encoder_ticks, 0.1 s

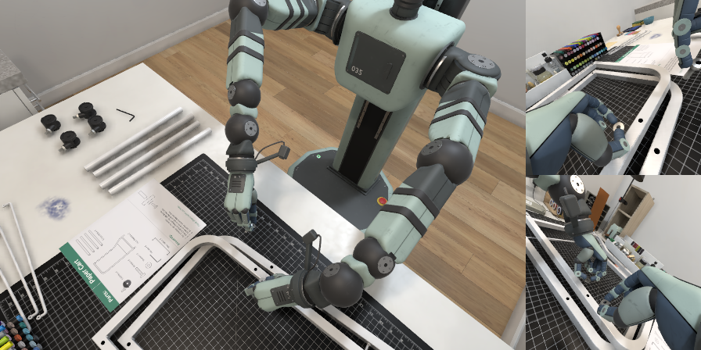R joints 112 10 53 73 14 -3 -33, 646 66 116, 8 38 -92, 87 43 25, 3, tips 13 28 104, 13 48 105, 6 38 53, -9 36 47. L joints 97 17 34 34 -10 -47 -22, 703 156 51, -17 -45 -88, -93 36 -1, 5, tips 15 -26 90, 15 -49 92, 5 -37 57, -9 -35 51. Torso joints 586. Camera 857 284 724, -43 -39 -81, -70 72 3
3324,2156,2655,2879,2210,2009,1668,3,13,28,104,13,48,105,6,38,53,-9,36,47,3149,2246,2437,2430,1931,1515,1802,5,15,-26,90,15,-49,92,5,-37,57,-9,-35,51,586

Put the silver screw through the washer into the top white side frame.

3285,2131,2696,2811,2251,2006,1781,0,15,36,101,14,42,103,5,38,53,-9,35,47,3149,2246,2437,2431,1931,1515,1802,0,15,-29,89,15,-47,91,5,-37,57,-9,-35,50,586
